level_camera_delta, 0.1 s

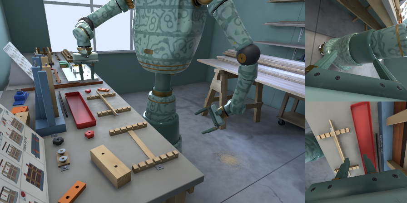R -317 276 919, 0 100 0, -87 0 -50, 40. L 294 519 933, -75 62 24, -23 -58 78, 110. Base. Camera 1258, 2 39 92, 100 -4 0

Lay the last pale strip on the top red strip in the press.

R542524522500500499500 L500500500 B500500500
